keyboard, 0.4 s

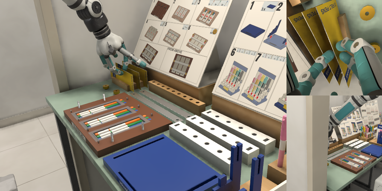R -109 315 1024, 32 93 19, -74 12 67, 158, tips 0 -126 122, 18 -6 147, 11 15 147, -69 95 129, -7 -2 146. Base. Camera 392, -3 39 92, 100 9 0

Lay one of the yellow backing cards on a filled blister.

> d2 f9 w1
